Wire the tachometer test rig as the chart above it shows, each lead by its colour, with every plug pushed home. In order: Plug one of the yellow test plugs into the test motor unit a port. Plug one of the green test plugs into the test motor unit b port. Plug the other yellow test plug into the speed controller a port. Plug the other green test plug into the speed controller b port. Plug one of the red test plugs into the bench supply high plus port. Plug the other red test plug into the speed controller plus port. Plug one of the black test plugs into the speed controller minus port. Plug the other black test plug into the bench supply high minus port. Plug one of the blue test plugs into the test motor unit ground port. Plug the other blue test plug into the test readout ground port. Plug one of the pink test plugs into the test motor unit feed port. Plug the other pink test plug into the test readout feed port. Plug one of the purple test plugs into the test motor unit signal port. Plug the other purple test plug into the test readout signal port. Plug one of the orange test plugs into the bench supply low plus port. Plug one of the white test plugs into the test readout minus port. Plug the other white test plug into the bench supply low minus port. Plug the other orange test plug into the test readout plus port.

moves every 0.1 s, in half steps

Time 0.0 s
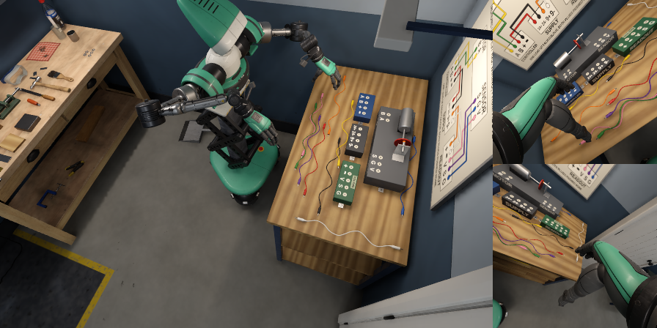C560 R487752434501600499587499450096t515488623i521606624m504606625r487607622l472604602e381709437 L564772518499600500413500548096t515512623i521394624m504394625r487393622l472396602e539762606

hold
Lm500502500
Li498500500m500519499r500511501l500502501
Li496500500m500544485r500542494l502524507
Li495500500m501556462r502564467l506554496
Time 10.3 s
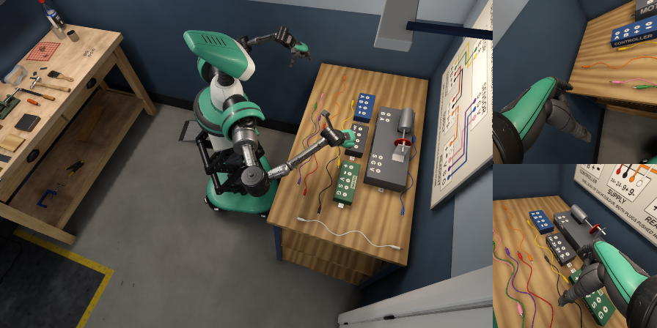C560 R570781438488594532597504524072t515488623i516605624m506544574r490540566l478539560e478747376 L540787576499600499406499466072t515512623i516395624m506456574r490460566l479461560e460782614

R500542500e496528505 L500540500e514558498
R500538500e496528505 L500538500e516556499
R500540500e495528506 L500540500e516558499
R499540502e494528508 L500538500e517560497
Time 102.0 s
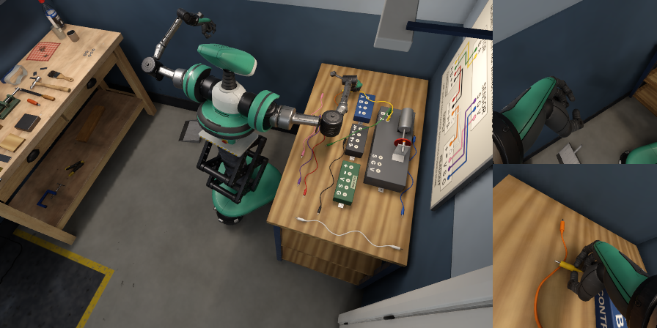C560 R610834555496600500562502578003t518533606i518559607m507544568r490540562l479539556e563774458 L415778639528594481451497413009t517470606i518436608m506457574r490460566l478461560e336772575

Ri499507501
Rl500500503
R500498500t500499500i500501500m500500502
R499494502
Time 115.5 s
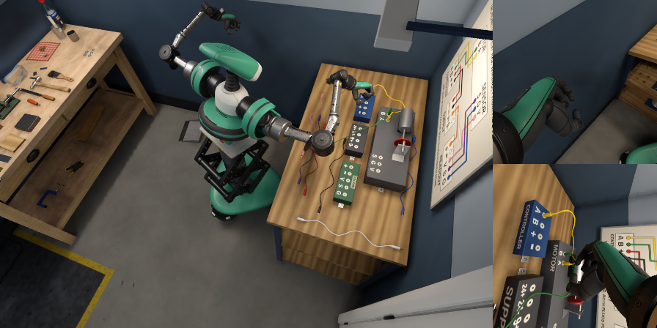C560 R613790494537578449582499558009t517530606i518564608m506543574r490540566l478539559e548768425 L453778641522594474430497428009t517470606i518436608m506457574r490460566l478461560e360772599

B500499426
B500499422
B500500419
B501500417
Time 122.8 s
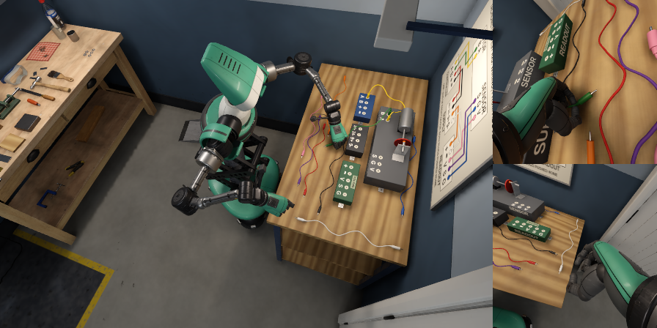C560 R502778367513594532590502457009t517530606i518564608m506543574r490540566l478539559e402777373 L578835469509599505479497598000t517463606i519447608m506457574r490460566l478461560e541784570

Lt500496500i501505499
Lt500496500
Lt500500499i500501499
Lt500496498i500505497m500500499r500500499l501500499
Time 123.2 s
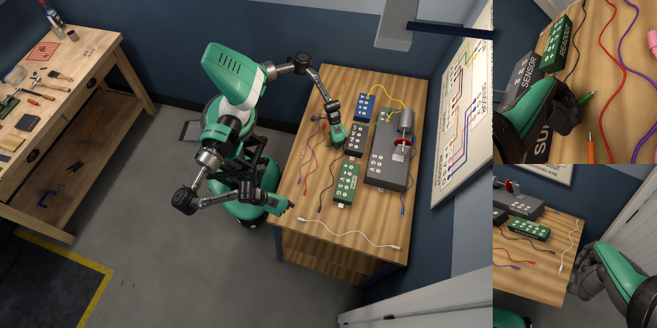C560 R502778367513594532590502457009t517530606i518564608m506543574r490540566l478539559e402777373 L578835469509599505479497598000t517463607i519447609m506457574r490460566l478461560e541784570

Lt501493496i501508495m500500497r500500497l501500497
Lt501490495i502509494
Lm500500497r500500497
Lt501492496i502508495m500500497r500500497l501500497
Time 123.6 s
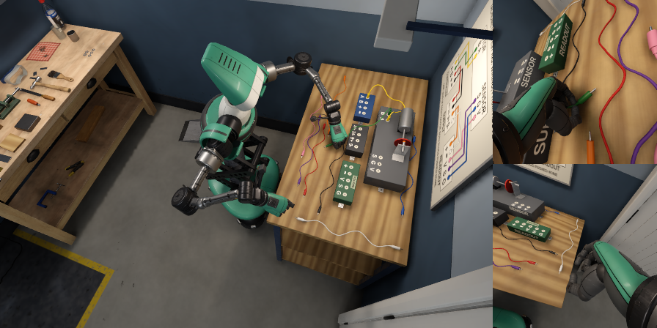C560 R502778367513594532590502457009t517530606i518564608m506543574r490540566l478539559e402777373 L578835469509599505479497598000t518463606i519448608m506457571r490460563l479461557e541784570

Lt500495497i501505497m500500497
Lt500496498i501505498m500500497r500500497
Lm500500497r500499497l500499498
Lm500500497
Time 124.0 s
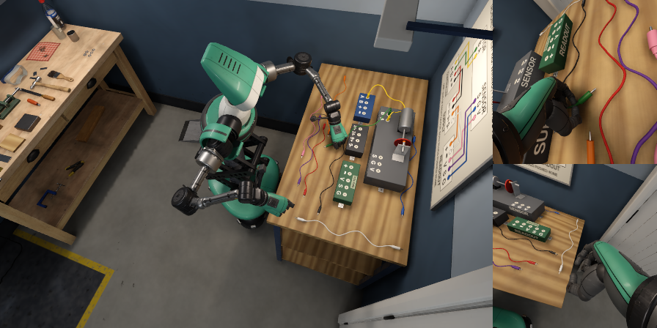C560 R502778367513594532590502457009t517530606i518564608m506543574r490540566l478539559e402777373 L578835469509599505479497598000t518463607i519448608m507457567r490460559l479460554e541784570

Lm500499498
L500500500r499499499l500499499
Lt500496498i500503498r499499500l500499500
Lt500500499i500497499m500500504r500500502l500500502
Lt500505500i499490499m500500505r500501506l501501505
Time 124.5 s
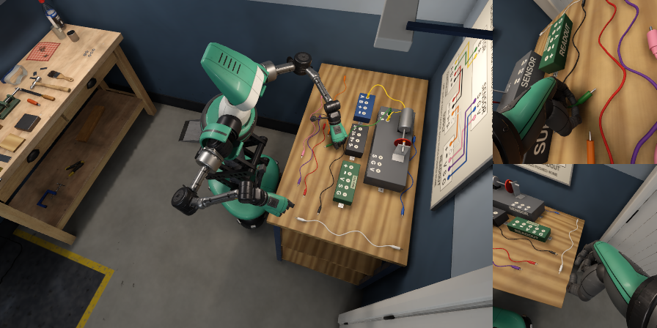C560 R502778367513594532590502457009t517530606i518564608m506543574r490540566l478539559e402777373 L578835469509599505479497598000t518463606i519446608m507456567r490459560l479459554e541784570

Lt500507502i499489500m500500504l500501503
Lt500507501i499490500m500500502r500500504
Li499496500m500501505r500500502l500500502
Lt500501499r500500502
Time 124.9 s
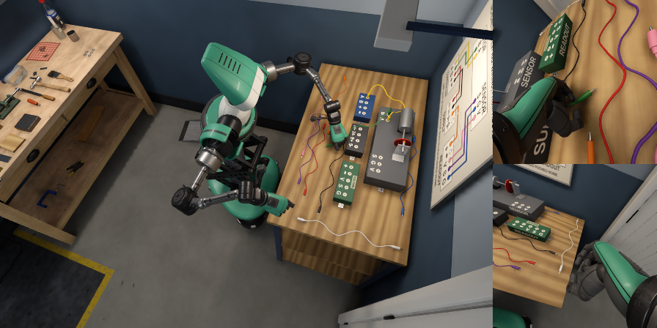C560 R502778367513594532590502457009t517530606i518564608m506543574r490540566l478539559e402777373 L578835469509599505479497598009t518470607i518436608m507457573r490460565l478460557e541784570

hold
L498500499l500500501
L492504497
L490504497l500501501
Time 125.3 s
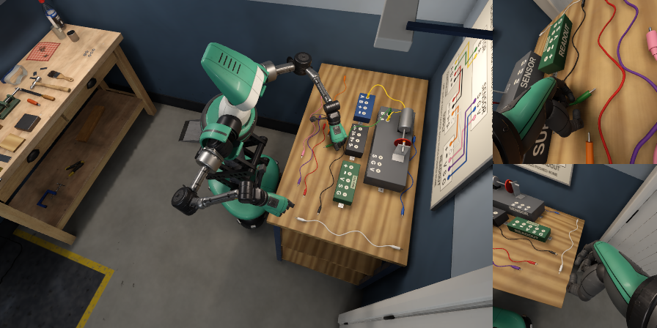C560 R502777367513594532590502457009t517530606i518564608m506543574r490540566l478539559e402777373 L577836469509599504479498598008t518470606i518436607m507457575r490460566l478460559e541785570

hold
Li500500501
hold
Lt500495500i500504501
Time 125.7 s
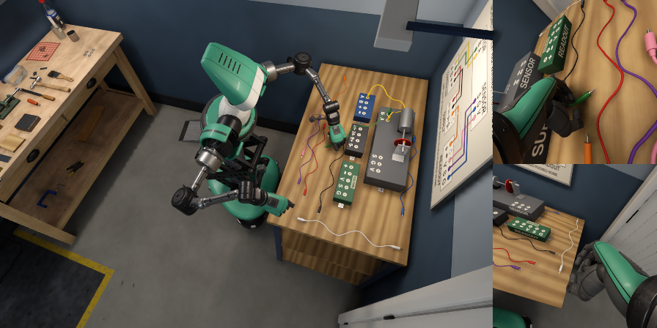C560 R502778367513594532590502457009t517530606i518564608m506543574r490540566l478539559e402777373 L577836469510599504479498598008t518470606i518436607m507457575r490460566l478461560e541785570

hold
Li501505501
Lt500498500i501505500
Li501505500
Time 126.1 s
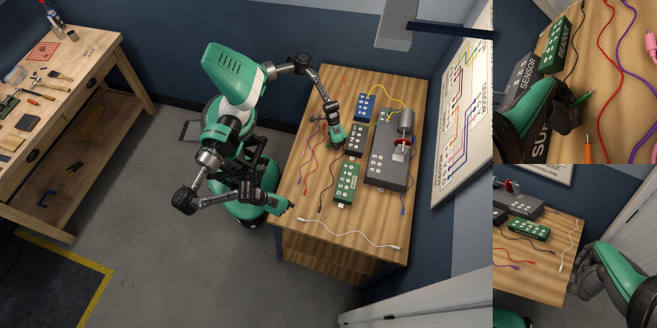C560 R502778367513594532590502457009t517530606i518564608m506543574r490540566l478539559e402777373 L576835469510599504479498598001t518465607i519442608m507457575r490460566l478461560e541785570

Lt500499500i500505500
Lt500498500i500504501
Lt500497500i500504501
Lt500497500i501504500
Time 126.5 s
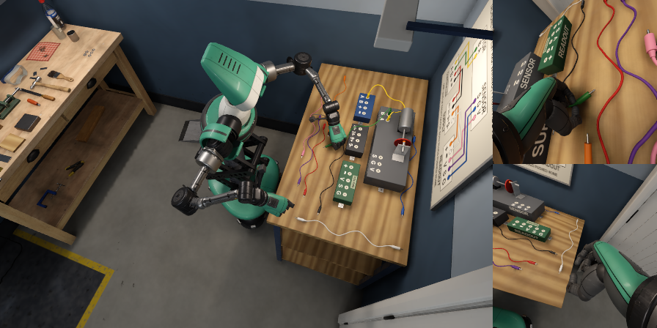C560 R502778367513594532590502457009t517530606i518564608m506543574r490540566l478539559e402777373 L576835468510599504479498598000t518463607i519446608m507457575r490460566l478461560e541785570

Lt500501500i500501500
Lt500497498i500504498m500499499r500500499
Lt501494496i501506496m500500497r500500497l501499497
Lt501491495i502508496
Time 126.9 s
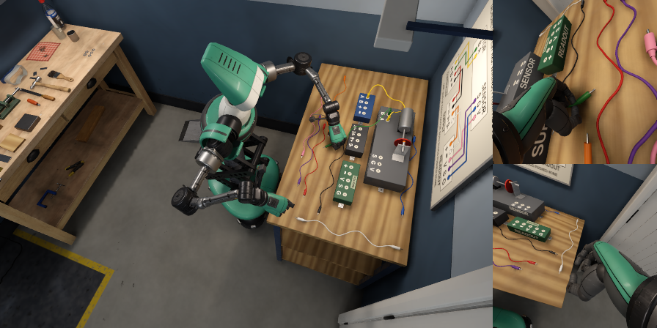C560 R502778367513594532590502457009t517530606i518564608m506543574r490540566l478539559e402777373 L576836469509599504479498598000t518463606i519448607m507457573r490460564l479461558e541785570

Lm500500497r500500497
Lm500500497r500500497l501500498
Lt500493497m500500497l500500498
Lm500500497r500500497l500500498
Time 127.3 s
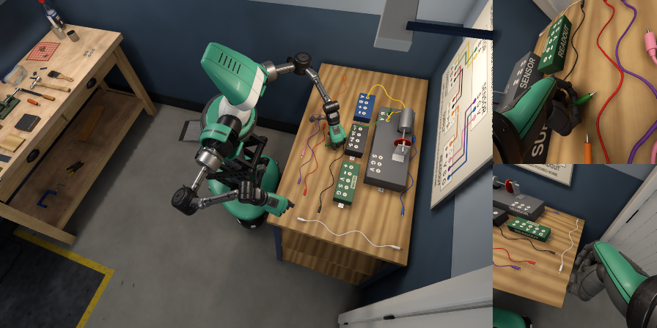C560 R502778367513594532590502457009t517530606i518564608m506543574r490540566l478539559e402777373 L577836469509599505479498598000t518462606i522448607m507457569r490460561l479460555e541785570

Lm500500497r500500497l500500498
Lm500500497l500499498
Lm500500497r500499497l500499498
Lm500500497l500499498
